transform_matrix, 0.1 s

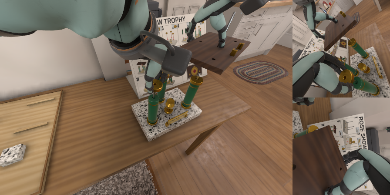R 640 -169 250, 18 -41 -89, 73 67 -16, 72, tips 13 -2 104, 20 83 105, 5 83 105. L 517 -24 205, 4 -1 -100, -84 54 -3, 30, tips 13 -14 105, 20 -56 105, 4 -57 105. Base. Head 0 21. Camera 319 -1 369, 68 0 -74, 0 -100 0
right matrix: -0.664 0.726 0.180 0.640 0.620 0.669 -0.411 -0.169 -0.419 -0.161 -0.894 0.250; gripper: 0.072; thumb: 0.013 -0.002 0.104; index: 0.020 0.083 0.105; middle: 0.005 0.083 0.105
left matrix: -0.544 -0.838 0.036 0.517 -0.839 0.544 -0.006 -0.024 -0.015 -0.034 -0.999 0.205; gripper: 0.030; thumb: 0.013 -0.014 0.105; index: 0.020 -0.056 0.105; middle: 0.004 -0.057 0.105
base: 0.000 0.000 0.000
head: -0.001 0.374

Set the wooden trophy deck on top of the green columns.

right matrix: -0.664 0.726 0.180 0.640 0.619 0.668 -0.413 -0.169 -0.420 -0.163 -0.893 0.251; gripper: 0.058; thumb: 0.013 0.012 0.105; index: 0.019 0.074 0.106; middle: 0.005 0.076 0.105
left matrix: -0.544 -0.839 0.027 0.517 -0.839 0.544 0.003 -0.024 -0.017 -0.021 -1.000 0.201; gripper: 0.015; thumb: 0.013 -0.024 0.104; index: 0.019 -0.052 0.104; middle: 0.004 -0.051 0.104
